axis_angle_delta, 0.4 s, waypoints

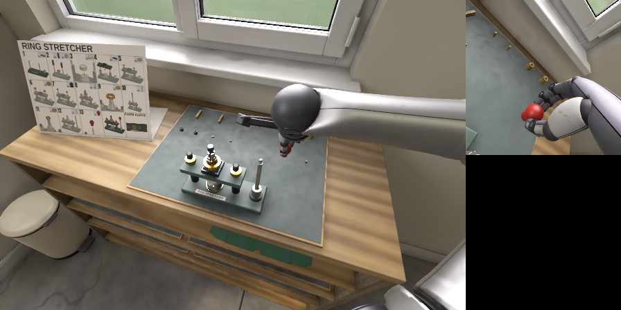R 443 -214 971, 1 0 -100, 77 -64 1, 21, tips 13 23 104, 20 56 105, 6 55 105, -8 35 49. Base. Head -12 49. Camera 127 -18 1338, 65 -14 -75, -21 -98 0

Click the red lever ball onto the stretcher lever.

position: -3.3 6.6 5.6; rotation: 0.27 0.95 0.15 0.3; gripper: 0.6; thumb: 0.1 0.7 -0.1; index: -0.1 -0.4 -0.1; middle: 0.0 -0.2 -0.1; ring: 0.0 0.0 0.0
base: 0.0 0.0 0.0
